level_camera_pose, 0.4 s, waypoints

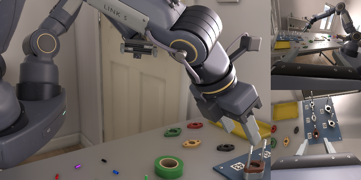R 198 228 480, 50 82 27, 48 -1 -88, 50. L 14 171 1036, 2 7 -100, -99 -11 -3, 110. Camera 344, 0 29 96, 100 0 0
R549557370550582527548499412050 L504543509502507400401489497110

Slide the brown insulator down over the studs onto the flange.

R544549367550583527548500412050
